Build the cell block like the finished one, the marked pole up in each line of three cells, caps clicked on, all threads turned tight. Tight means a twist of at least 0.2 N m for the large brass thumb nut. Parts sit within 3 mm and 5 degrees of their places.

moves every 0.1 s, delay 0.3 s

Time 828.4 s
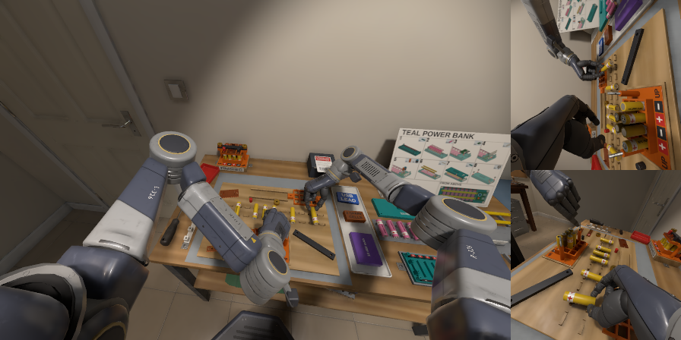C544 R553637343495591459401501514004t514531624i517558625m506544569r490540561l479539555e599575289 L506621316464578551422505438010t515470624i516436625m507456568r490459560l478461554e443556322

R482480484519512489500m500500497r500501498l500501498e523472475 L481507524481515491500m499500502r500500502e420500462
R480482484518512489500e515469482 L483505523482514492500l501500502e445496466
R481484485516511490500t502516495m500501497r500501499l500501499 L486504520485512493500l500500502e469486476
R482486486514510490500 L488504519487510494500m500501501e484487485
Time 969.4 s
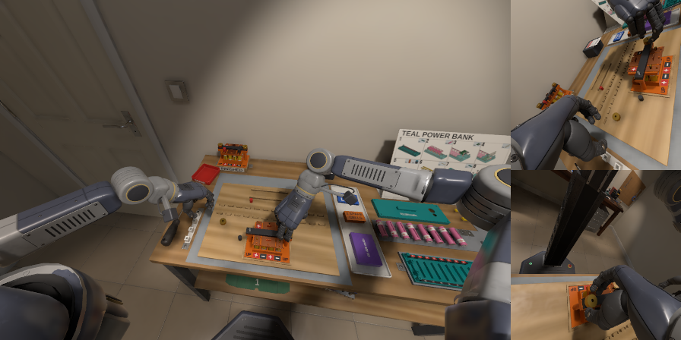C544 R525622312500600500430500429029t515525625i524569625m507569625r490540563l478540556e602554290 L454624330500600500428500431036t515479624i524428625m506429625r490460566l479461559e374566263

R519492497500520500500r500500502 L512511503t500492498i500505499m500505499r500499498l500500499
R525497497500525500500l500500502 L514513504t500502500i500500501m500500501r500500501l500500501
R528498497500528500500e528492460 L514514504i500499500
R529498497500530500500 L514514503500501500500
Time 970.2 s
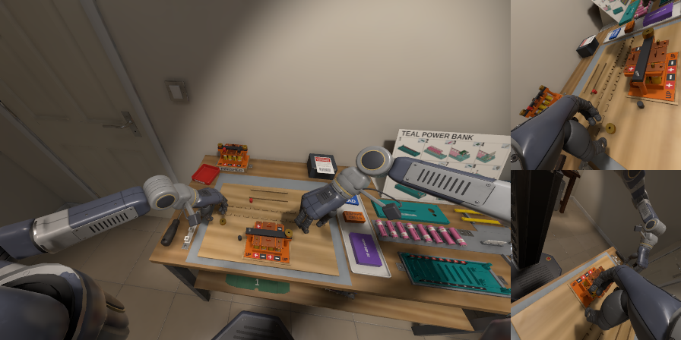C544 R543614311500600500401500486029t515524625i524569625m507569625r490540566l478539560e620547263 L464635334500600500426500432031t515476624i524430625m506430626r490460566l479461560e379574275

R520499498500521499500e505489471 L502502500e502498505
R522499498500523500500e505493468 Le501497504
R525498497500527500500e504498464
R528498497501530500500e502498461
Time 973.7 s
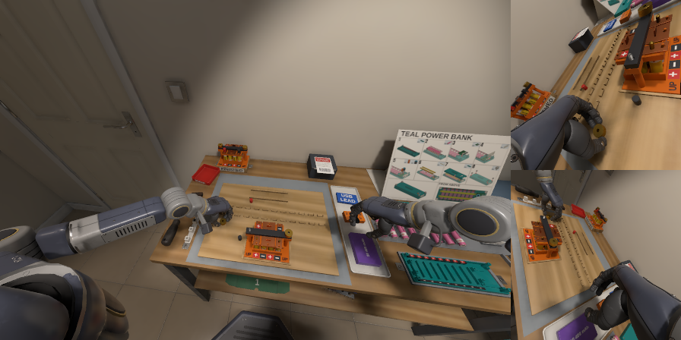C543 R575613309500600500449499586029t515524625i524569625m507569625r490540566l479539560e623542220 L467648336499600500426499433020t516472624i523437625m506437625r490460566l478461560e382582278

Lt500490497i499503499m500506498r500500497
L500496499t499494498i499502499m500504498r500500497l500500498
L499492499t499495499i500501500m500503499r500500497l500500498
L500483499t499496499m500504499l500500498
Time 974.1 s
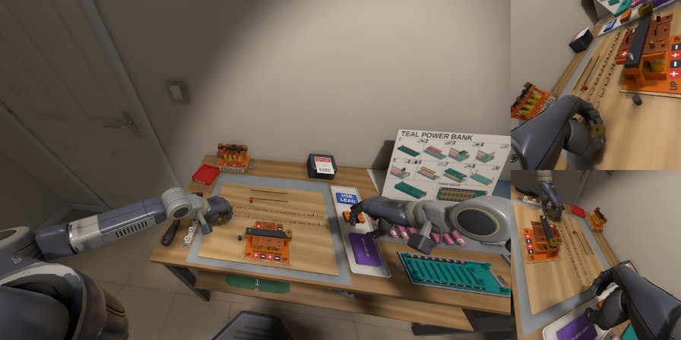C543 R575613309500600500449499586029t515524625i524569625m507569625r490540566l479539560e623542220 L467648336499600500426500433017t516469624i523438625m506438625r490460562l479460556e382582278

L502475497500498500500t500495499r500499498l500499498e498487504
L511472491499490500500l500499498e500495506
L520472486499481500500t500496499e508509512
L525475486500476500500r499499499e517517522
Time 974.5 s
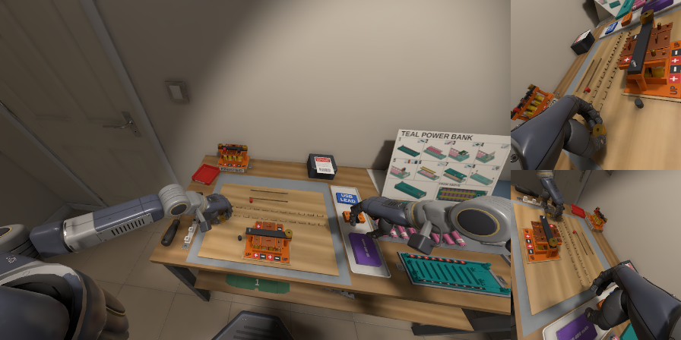C543 R575612309500600500449499586029t515524625i524569625m507569625r490540566l479539560e623542220 L467641335499600500427500432018t515470624i523437625m506437625r490460559l479460553e381578278

L526480488501475500500
L521484492501480499500t499493498i500503499m500505498r500499499
L516487495500484499500
L517488493500483500500i500502499r500499500l500500501
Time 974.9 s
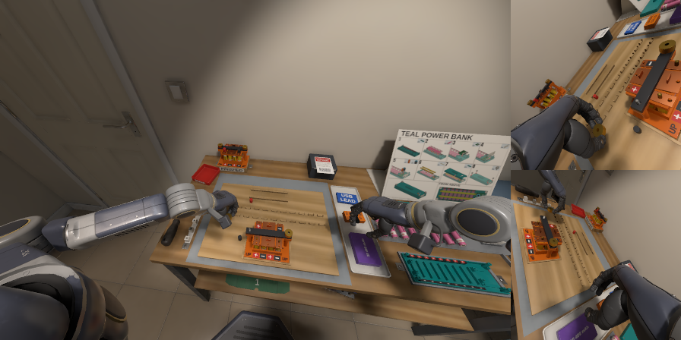C543 R575612309500600500449499586029t515524625i524569625m507569625r490540566l479539560e623542220 L477630330499600500453500412018t516471624i523438625m506438625r490459558l478459552e388584287

L521486488500481500500t500494499e541505538
L523484480499478501500t500493499e551503542
L522484475499477501500t500492499i499502500m500506498l501500500e558497540
L516491478500482500500r500500499l501500499e546490529
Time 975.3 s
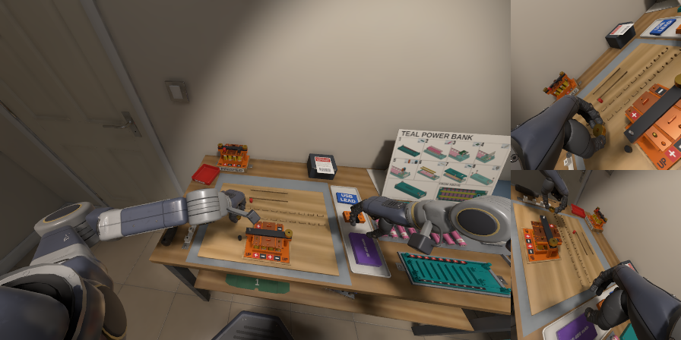C543 R575612309500600500449499586029t515524625i524569625m507569625r490540566l479539560e623542220 L486624326501600500478501402018t515471624i524438625m506438625r490458558l478459553e402588300

L509500484501488500500t500493498m500505498e529489518
L503508491500494500500t500495499i500501500m500504499r499500500e514493508
L500511497t500496499m500503499r500500502l500500501e502494503
L499507500t500497499i500500499r500501503l500501502
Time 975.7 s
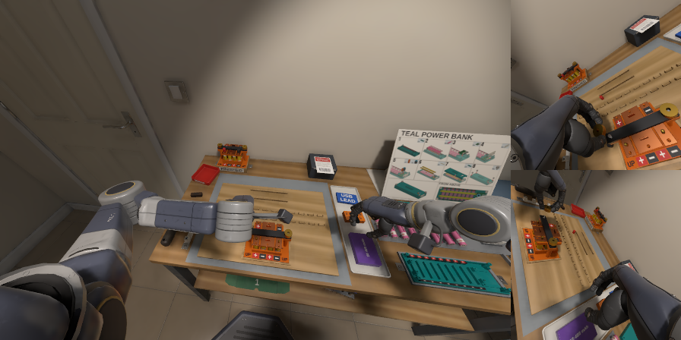C543 R575612309499600500449499586029t515524625i524569625m507569625r490540566l479539560e622542220 L493621317500600501505501400018t515471625i523438625m506438625r490458557l479459552e421586313

Lt500498500m500503499r500501503l500501503
L499500499t500498499r500501503l501501503
Lt500497499
Lt500496499i500500501
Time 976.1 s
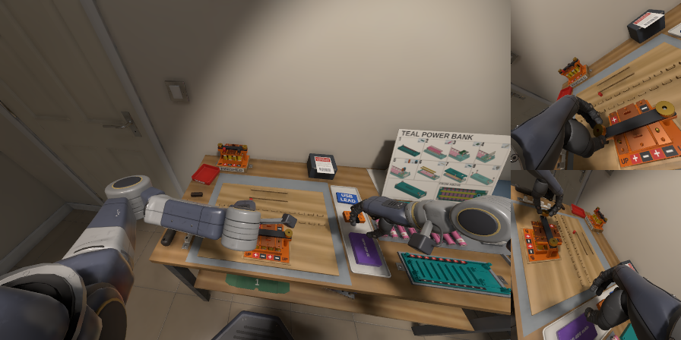C543 R575612309500600500449499586029t515524625i524569625m507569625r490540566l479539560e623542220 L494624317500600500507500400019t515471625i523438625m506437626r490459560l478460554e422584314

Lt501493498i500502500m500504498
L498499499t501491498i500503500m500506498r500499498l500499498
Lr500500497
Lt500493499m500505498r500500497l500499498
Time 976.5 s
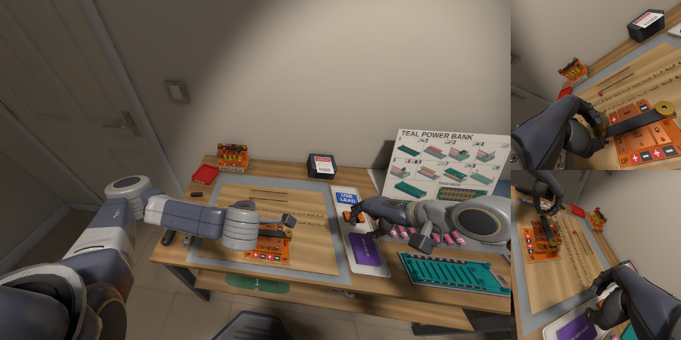C543 R575612309500600500449499586029t515524625i524569625m507569625r490540566l479539560e623542220 L493624317500600500507500400019t515471624i523438625m506438626r490459562l479460556e422584314

Lt500494499i500501499m500504498r500499498l500499498
Lt499496499r500499500l500500499
Lt499496499i499500500m499503499r500500501l501500501
L499501500t499497499i500499500r500501502l501501502
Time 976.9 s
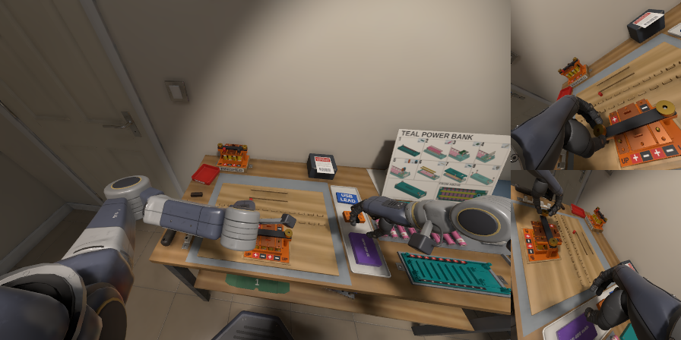C543 R575612309500600500449499586029t515524625i524569625m507569625r490540566l479539560e623542220 L493624317500600500507500400018t516471625i524438625m507438626r490458559l478459553e422584314

L499503500t500496499r500501502l500501502e500494501
L499504499i500501500e499490503
L499504499m500504498l500500501e498489503
L499504499t500495499
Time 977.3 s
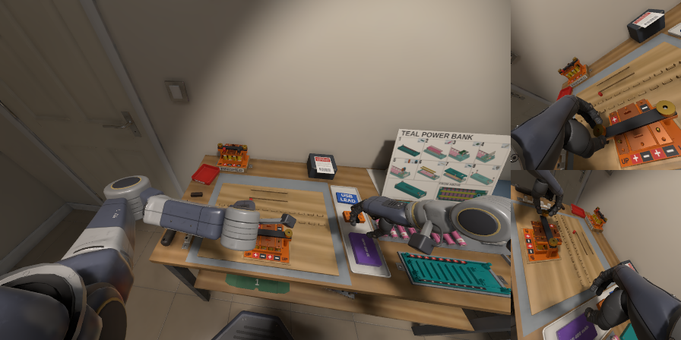C543 R575612309500600500449499586029t515524625i524569625m507569625r490540566l479539560e623542220 L493624317500600500507500400019t515471625i524437625m506438626r490459560l479460555e421583314

L499505499l501500500
L498505499
hold
hold
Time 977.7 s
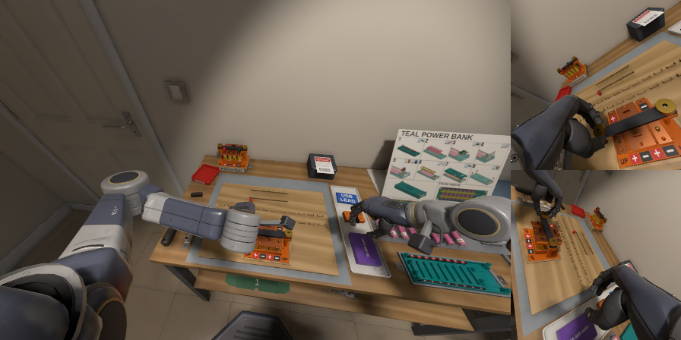C543 R575612309500600500449499586029t515524625i524569625m507569625r490540566l479539560e623542220 L493627317500600500507500400019t516471625i524438625m506438625r490459561l478460555e421581315

L499501500500515501500t499494499i500502500r500500499
L499501500500530501500l500499499e464480490
L498500499500537500500r500499498
L498500499500540499500t498495499i500500499e453476475
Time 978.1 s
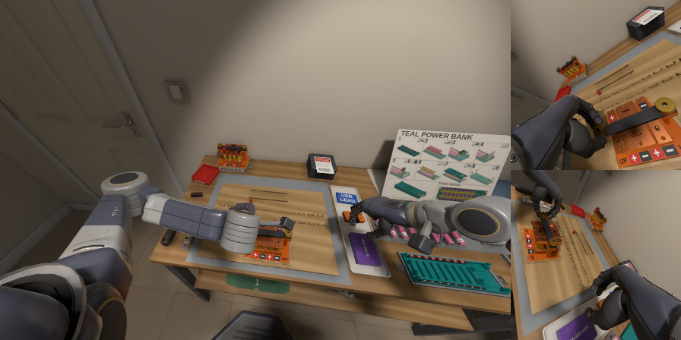C543 R575612309499600500449499586029t515524625i524569625m507569625r490540566l479539560e623542220 L493627317499600500491500400018t516472625i524438625m506439625r490459561l479460555e418580314

L498500499500541499500t497496499m500502500r499500500
L498501499500539500500t497497499r500501501l500501501
L498501499500536500500r500501502e479469484
L499500499500534499500t498495499i499502500m500503499r500500501
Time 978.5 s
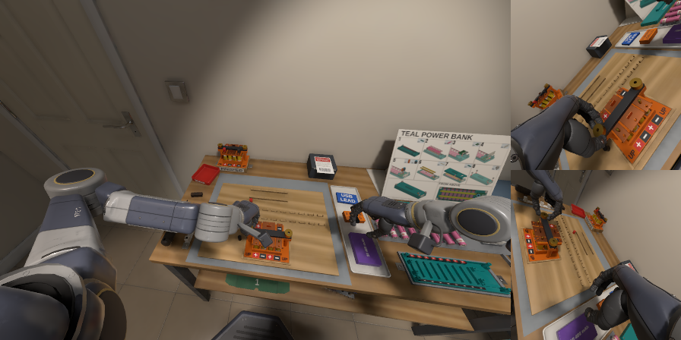C543 R575612309500600500449499586029t515524625i524569625m507569625r490540566l479539560e623542220 L493627317500600500442500418018t517471625i524437625m506438625r490458559l478459554e400569305

L499499499500529499500t501495499i499504499
L499499499500523499500t501495499i499505499m500503499r500499498l501499499
L500499499500514499500t501496499i500504499m500502499e501486500
Lt500497499
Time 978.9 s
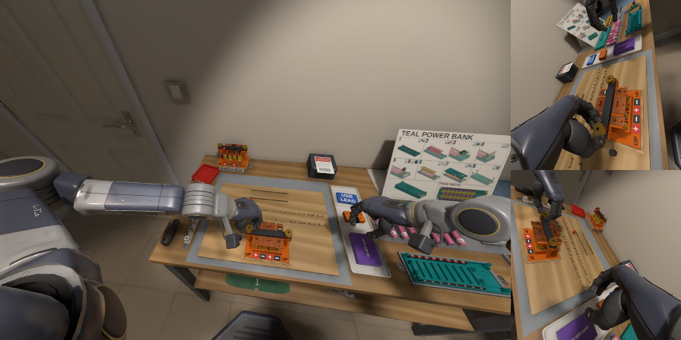C544 R575612309500600500449499586029t515524625i524569625m507569625r490540566l479539560e623542219 L493627317499600500410499456017t514470624i524436625m506439625r490459561l478460555e394555300

Li500503499
Lr500500501
Rt500499500i500501500 Lt500498500m500501500
R498500499500497500500 Lt500499500i500501500r500501500
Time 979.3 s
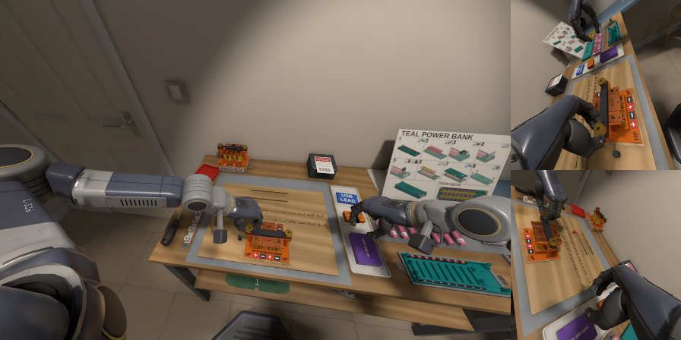C544 R575612309500600500449499586029t515524625i524569625m507569625r490540566l479539560e623542219 L493627317500600500406500467018t515470624i524436625m506439625r490458559l479459554e394551300

R495500499500494500500 Lt500501500i500499500m500499500r500500499
R492500500500488499500 L499496498t500502500i500498500m500498500
R489501500500482499500 L499493498500498500500t500503500i500497500m500496500
R486502500500476500500e506522519 L499492496500487501500t500504500i500496500m500496500e499506500
R484503500500472500500e506522524 L499492495500474501500i500498500e498520501
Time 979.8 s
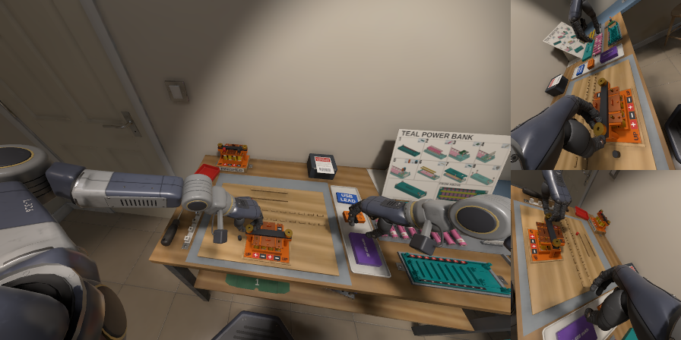C543 R573612309500600500441500581031t515524625i524570625m507569625r490540566l479539560e624545221 L493627317500600500406500467020t515471624i524435625m506438625r490458559l479459554e394551300

R484503500500472500500e504519527 L499493497500465500500e505531507
R484502500500473500500e503516527 L499495499500459499500m500498500r500500502l500500502e517531516
R484501500500473500500e500514532 L500497500501454500500m500498500r500500503
R484502500500471500500e498511535 L501499500501450500500m500498500r499500503l500500503
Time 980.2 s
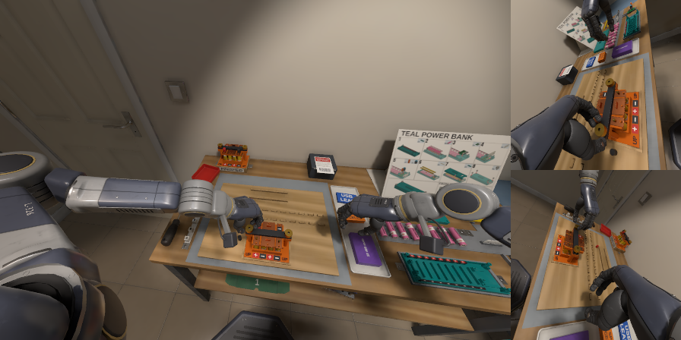C543 R567614310500600500414500551031t515524625i524570625m507569625r490540566l479539560e626554231 L493624316499600500422499437028t515475624i524431625m506434625r490458559l479459554e394559301

R484503500500470500500e496509538 L501501499500452500500r500500502e556517534
R483502500500470500500e493508539 L500503498500459501500r500500502l500500502e554511526
R482502500500470500500e491506540 L499505499501472501500r500500502e538503516
R481503500500470500500e488504541 L498508498500488501500l500501501
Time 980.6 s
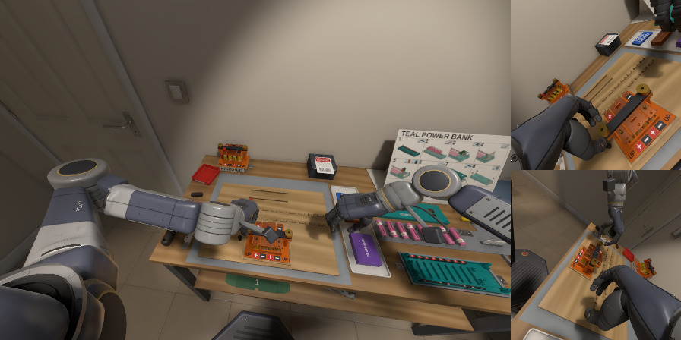C544 R560615310500600500400500509031t515524625i524570625m507569625r490540566l479539560e626559245 L493623316501600500483500401029t515475624i524432625m506432625r490458563l478459557e413569314

R481502500500469500500 L498508498r500501501
R481502500500469499500 L499506499r500501501
R482502500500470499500e480502539 L499504499l501501501
R483502500500470500500e478499537 Lr500501501
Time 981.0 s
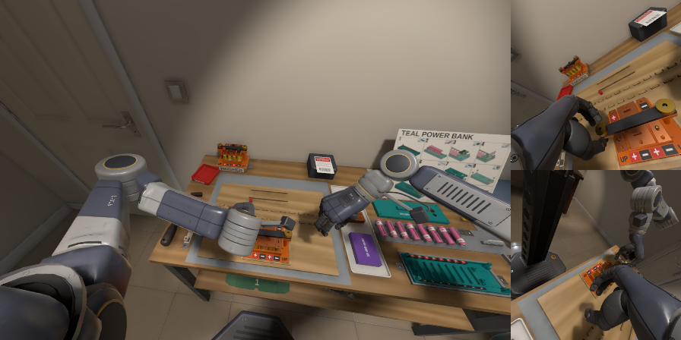C544 R552616310500600500408500462031t515524625i524570625m507569625r490540566l479539560e621561263 L493625316500600500509500400029t515475624i524432625m506432625r490459565l478460559e423570318

R483502500500470500500e477499534
R482503500500470500500e473499535
R482503500500470500500e471500532 Le499502500
R482502501500470500500e471501529
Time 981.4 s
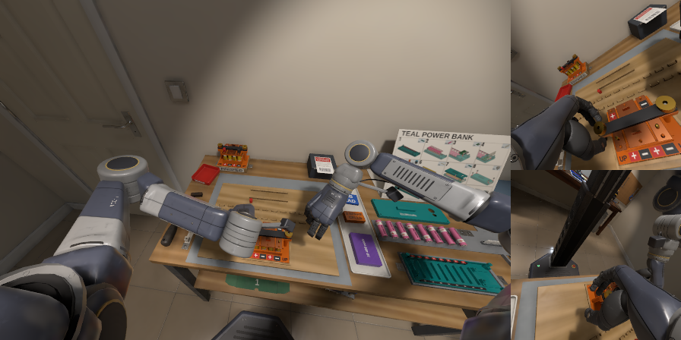C544 R544618311500600500435500424031t515524625i524570625m507569625r490540566l479539560e611562279 L493627316500600500508500400029t515475624i524432625m506431625r490460566l479461560e423571318

R482502500501470500500e468499528 L500499499i499500500
R482503500501470500500e467491527 L500500499
R483502500500470500500e466476523
R483502500500470500500e464478521
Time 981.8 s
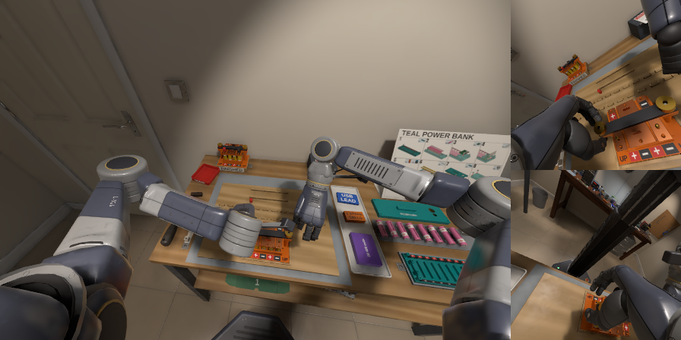C544 R537619311500600500477500403031t515524625i524570625m507569625r490540566l479539560e598562292 L493627316500600500508500400029t515475624i524431625m506431625r490460566l479461560e423571318

R483502500500470500500e464479517
R484502500500472500500e466485514
R487502500501477500500e473493510
R490503499501482500500e480499507
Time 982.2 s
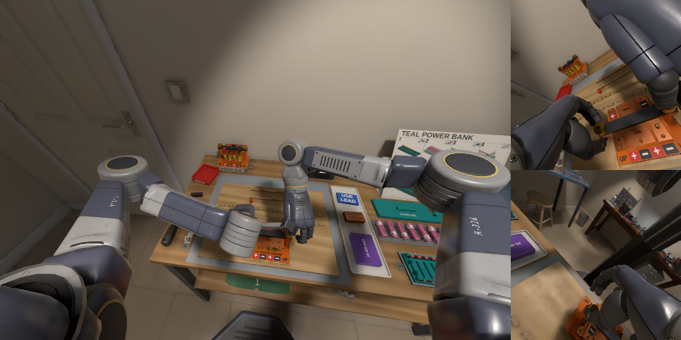C544 R529620312500600500524500403031t515524625i524570625m507569625r490540566l479539560e583552302 L493627316500600500508500400029t515475624i523431625m506431625r490460566l479461560e423571318

R494507499500488500500
R498512499500495500500
R500513499
R500510499
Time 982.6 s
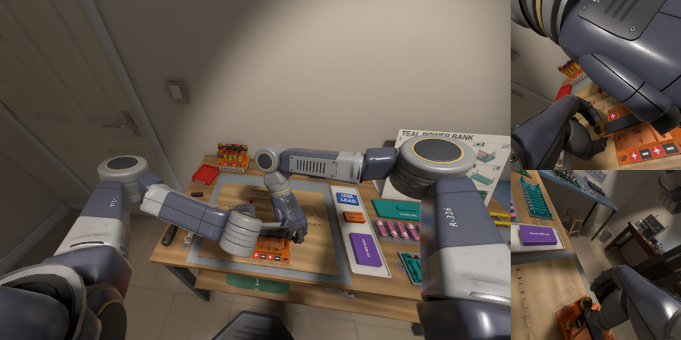C544 R524623312500600500551500414031t515524625i524570625m507569625r490540566l479539560e574551305 L493627316500600500508500400029t515475624i523431625m506431625r490460566l479461560e423571318

R500506499
hold
hold
hold
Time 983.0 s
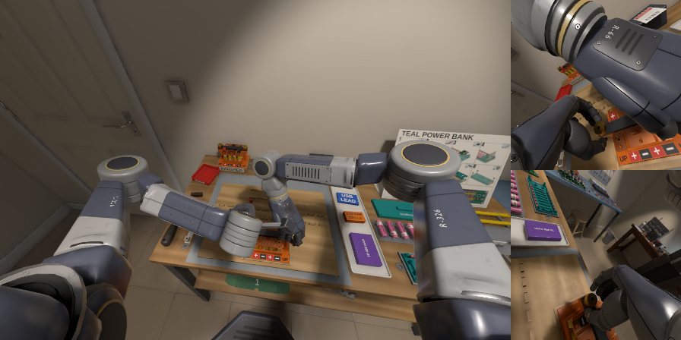C544 R524627312500600500551500414031t515524625i524570625m507569625r490540566l479539560e573554306 L493627316500600500508500400029t515475624i523431625m506431625r490460566l479461560e423571318

hold
hold
L501500499
hold
L501499498
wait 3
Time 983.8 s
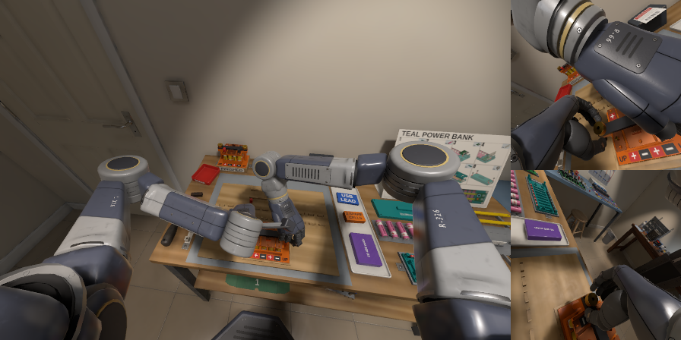C544 R524627312500600500551500414031t515524625i524570625m507569625r490540566l479539560e573554306 L493627316500600500508500400029t515475624i523431625m506431625r490460566l479461560e424571318

Re502509500
Re505522500
Re504527499
Rt500503500i500497500m500498500e503529498 Lt500497500i500502500m500502500
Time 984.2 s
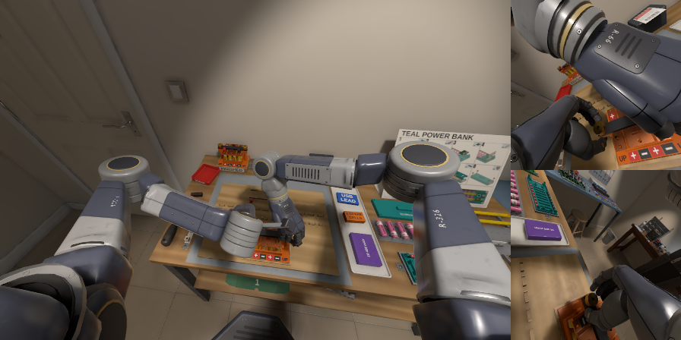C544 R524627312500600500551500414031t515524625i524570625m507569625r490540566l479539560e574556306 L493627316500600500508500400029t515475624i523431625m506431625r490460566l479461560e424571318

Rt500506500i500495500m500495500 L501500500t500495500i500505500m500505500
R501500498i500495500 L501501501t500495500
R501500498t500502500i499499500m499499500e499494501 Lt500498500i500501500m500501500
R501500499500501500500t501510497i499495498m499496498r500500498l500501498e501495500 L500499499500501500500t501492497i500503498m500503498r500500498l500499499
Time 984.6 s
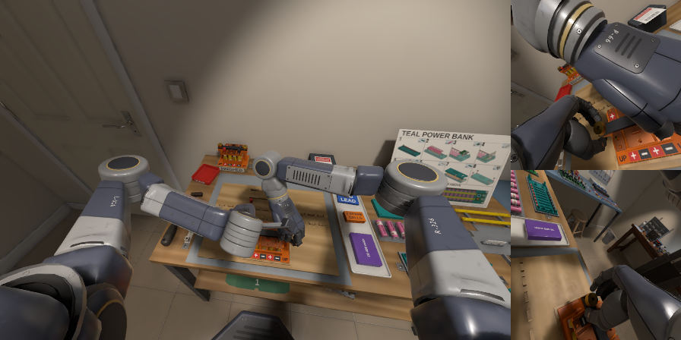C544 R524627312500600500551500414023t515528625i524566625m507566625r490540566l479539560e575566305 L493627316500600500508500400023t515472624i523434626m506435625r490460566l479461560e424571318

R500499499500514500500t502519494i499491497m499492497r500500497l500500497e507504497 L500499499500514500500t502485495i499506498m500506497r500500497l501500497
R500499498500531500500t502522493i499490497m500491497l501500497 L500500499500531500500t502484495i499508498m500507497r500500497l501500497
R501499498500543500500t503520493r500500497l501500497e526509489 L500499499500541500500t501480493i499509497m500509496r500500497l501500497e452475478
R501499498500548500500i498491498r500500497 L500499499500545500500i499509497r500500497
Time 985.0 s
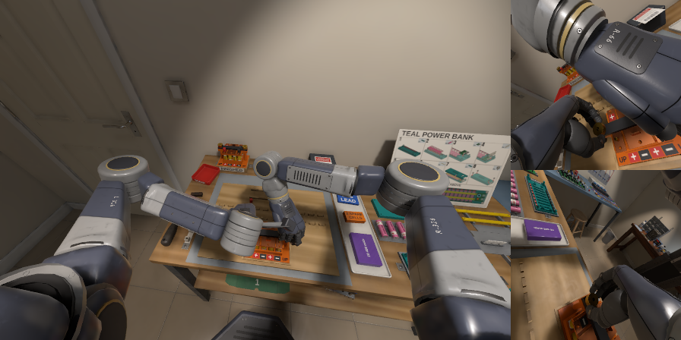C544 R524627312500600500543500410017t515531624i524564625m506562624r490540564l479539558e577566304 L494627316500600500499500400018t516469623i524436625m506436624r490460564l479461558e421570317

R501499498500550500500t504517495i498492498m500496499r500500497l500500498e536509480 L500499499501545499500t501479493i498510497m500509497r500500497l500500498e458469471
R501499497500550501500t504515496i499493498r500500497l500500498 L501499498500543499500t501481493r500500497l500500498
R501499497500546501500t504513496i499494498m500497499l500500498e535507474 L501499498500537500500t501482494l500500498
R501499498500540501500t504510497i499496499m500499499r499501497l500501498 L501499498500530499500t501484495i499509498m500509497r500499498l500499498
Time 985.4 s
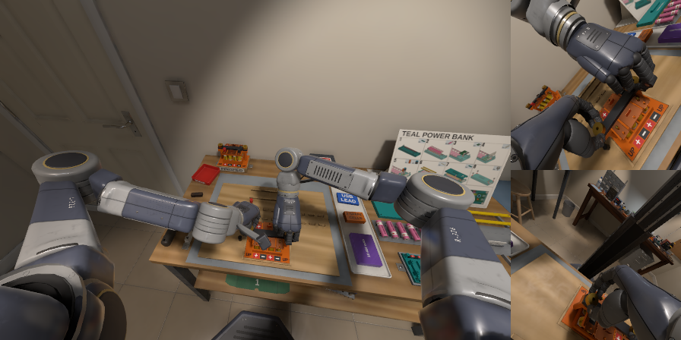C544 R525627312501600500475500403016t514531624i524563625m506561624r491540561l479539555e590570297 L493627316499600500439500421016t516468623i524436624m506437624r490460561l479461555e401558306

R500500498500536501500t504508498i499497499l500501498e526504476 L500499498500526499500t501485495i499508498m500508497r500499498l500499498e502477495
R500499497500534500500t504507498m500499500 L500499498500524500500t501486495i499507498m500507497e499496497
R500499497500533500500r500501499l500501499 L501499499500524500500t501488496i499506498m500506498r499499499l500499499e496511499
R500499498500534500500t504510498i499496499 L501499499500525499500t500494498i500503499m500504499r499499499l500499499e493530499
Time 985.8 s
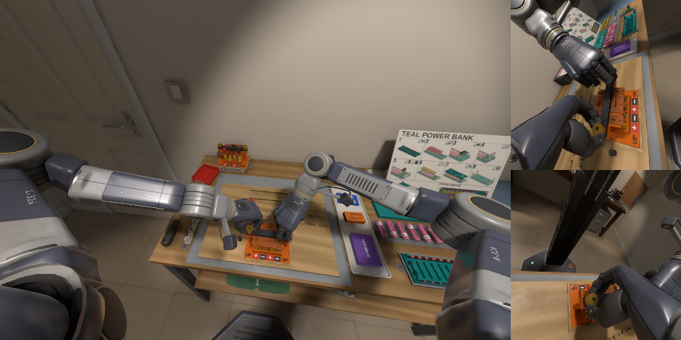C544 R525627312500600500423500437017t514531624i524563625m506562624r490540558l479540552e604572286 L493627316499600500409499460016t515468624i524436625m506437625r490460558l479460552e398543301

R500499498500537500500m500498499r500502499l500501499 L500499498500530500500m500503499r500499499l500499499e492544500
R500500497500540501500t504511497i499495499m500497499 L500499497500535500500t500490497i499504499m500504498r500498499
R500500497500540501500 L501499497500540500500t500492498i499504499
R500499497500539500500t504509498m500498500e511478486 L501499497500543500500m500504499e521523518
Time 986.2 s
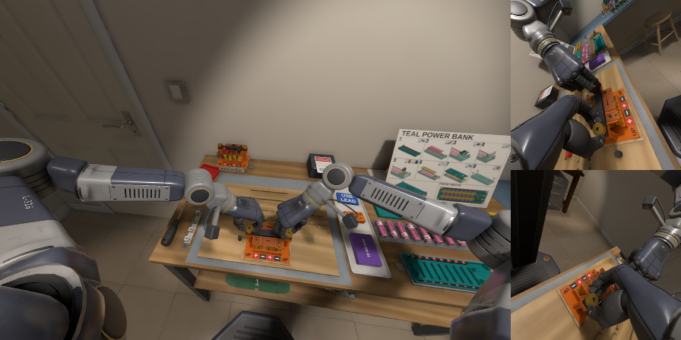C544 R525627313501600500401501485017t514531624i523563625m506562624r490542557l478541551e613571276 L493627316499600500400499498018t515469624i524436625m506437625r490459556l478459551e395554301

R499500497500537500500t504508498e506484492 L500499498500546500500t501489497i499504499m500505499
R499500497501536500500e502507494 L500499498500548500500t501487496i499505499m500505498
R499500497501536500500t504507498i500496499m500499499 L500499498500549500500t501486496m500506498
R499500497500537500500 L500499498500550501500e545499524
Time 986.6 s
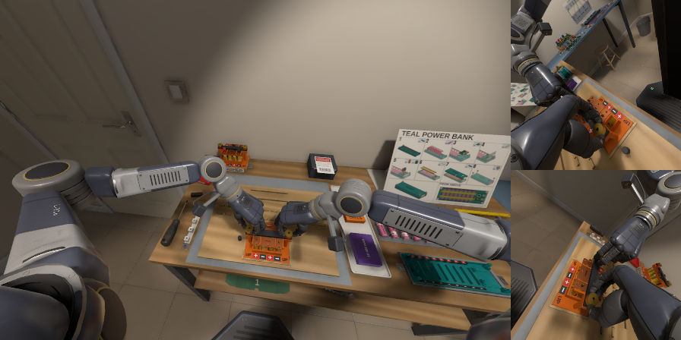C544 R525627312501600500410501543017t514531624i523564625m506562625r490543556l478542551e618564269 L493627316500600500419500559018t515469624i523437625m506437625r490457556l478458551e403566308

R498500498500539500500t504506499r500500501l501500501 L500499497501550501500t501487496m500505498e548490522
R498499498501541500500t504507499i499495499m500498500 L500499497501550501500t501488497i500504499m501504498e548486518
R498499498501544500500t504509498m500497500 L499499498500550501500t501489497i500503499m501503498
R498499498501546500500r500501499e460527539 L499499498501550500500t500489497i500502499m500502499e542490509
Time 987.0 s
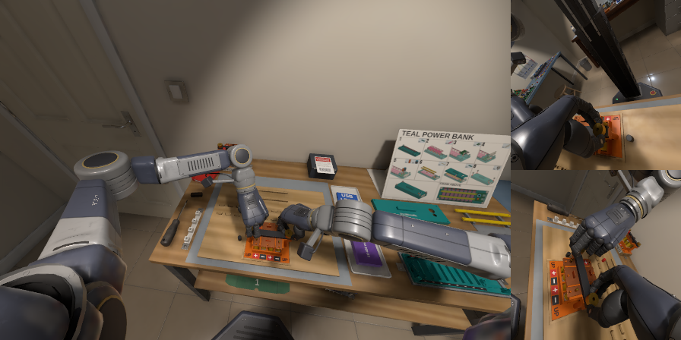C544 R525627312500600499454501589017t515530624i524564625m506562624r490542557l478542551e615574271 L493627316500600500491500600017t515470624i523437625m506438625r490457556l478458551e421565317

R498499499501544500500t504507498i499496499m500499499l500500499e456520538 L499499498501547500500t500490497e538479506
R498500499500540500500t503505499i499497499r499500500l500499500e457512533 L498499498501541501500e531479503
R498499499500525499500t502504499m500501500r500499501l500499501 L498499498501525501500t499489497
R498499499501509499500r500499502l500499502 L499499499501509500500t499487496i499503499m500503499
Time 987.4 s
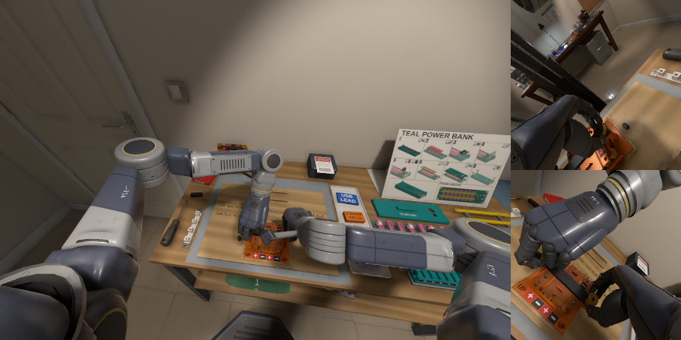C544 R525627312499600500518500598017t515530624i524563625m506562624r490543556l478542551e600585285 L494627316501600500560500580018t516470624i524437625m506438625r490457556l478458551e439559322

Rt503506499m500499500r500499502 L498499499501502500500i499504499
Rt503507498i500497499 Lt499487496
Rt503508498i500496499
Rt503507498r500501499l501501499 Le499505500
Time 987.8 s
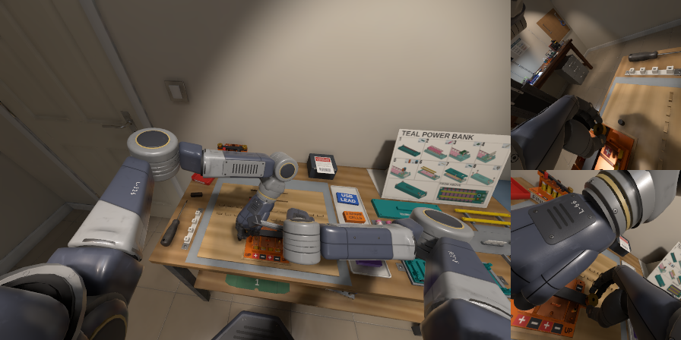C544 R525627312500600500533500594018t515530624i523563625m506562625r490542558l478540553e593587290 L494627316501600500571500570018t516470624i524437625m506438625r490457556l478458551e444557322

Rt503508498m500498499e500497501 Le498513500
Rt503507498l500501499 Lt499489497i499503499e497517500
Rt501503500i500498500m500499500e501496500 Lt499495499i500502500m500501500
Rt500499500i500501500m500501500r500499501l500499501e502492501 Lt500501500i500499500m500499500e499506501
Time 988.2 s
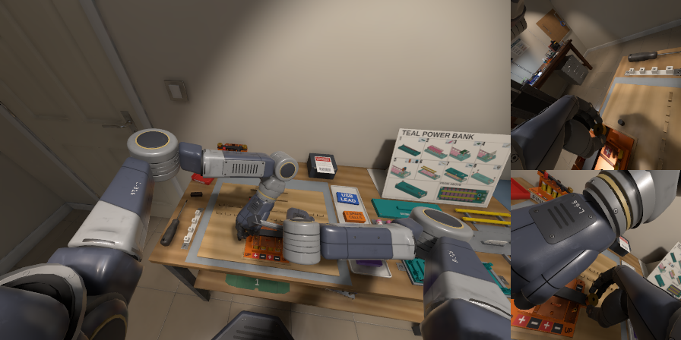C544 R524627312500600500533500595017t515530624i524563625m506562624r490542558l479541553e592586291 L493627316500600500571500570017t516470624i524437625m506438625r490457556l478458551e443559322

R499497499t500498500i500502500m500502500l500499501e502488503 L499497498501500500500t500502500i500498500m500498500
R499494499t500497500i500503500m500503500e501487505 L499495499t500502500i500497500m500497500
R499492499499490500500t500496500i500504500m500504500e511485498 L499493500501490500500t500502500i500497500m500497500
R500491499499476500500r500500501l500500501e527487484 L499491499501475500500
